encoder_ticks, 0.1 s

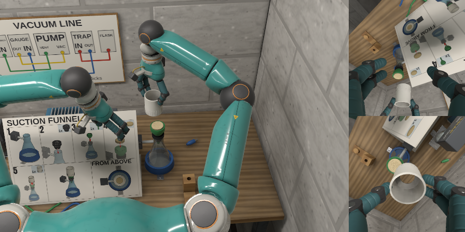R joints 129 53 -73 78 -68 107 -162, 513 -112 298, 2 1 -100, 76 64 2, 49, tips 0 -33 145, 12 33 146, -12 33 146. L joints 133 55 -58 117 -67 93 151, 355 13 319, 27 -21 -94, 59 81 -1, 68, tips 0 43 146, 12 -42 147, -12 -42 147. Torso joints 433. Base. Camera -432 -133 1097, 73 -4 -68, -5 -100 0
3521,2653,1217,2936,1274,3261,202,49,0,-33,145,12,33,146,-12,33,146,3566,2679,1386,3374,1281,3107,3772,68,0,43,146,12,-42,147,-12,-42,147,433,0,0,2048

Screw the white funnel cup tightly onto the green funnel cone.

3503,2691,1244,3019,1288,3260,142,34,0,-10,138,12,14,142,-12,15,142,3566,2679,1386,3374,1281,3108,3772,68,0,43,146,12,-42,147,-12,-42,147,433,0,0,2048
